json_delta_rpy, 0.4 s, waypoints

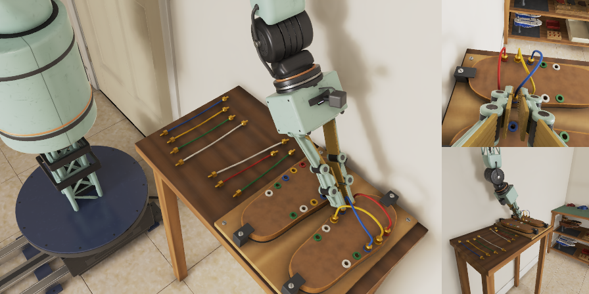R 308 -819 75, -3 -63 -78, -100 5 0, 9. Base. Camera -177 -1022 760, 42 50 -75, 76 -65 0

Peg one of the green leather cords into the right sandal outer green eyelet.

{"arm": {"position": {"x": 4.5, "y": 53.4, "z": 12.1}, "rotation": {"roll": -5.9, "pitch": 0.6, "yaw": 24.0}, "grip": 0.06}, "base": {"forward": -0.2, "left": 0.0, "turn_left": 0.0}}
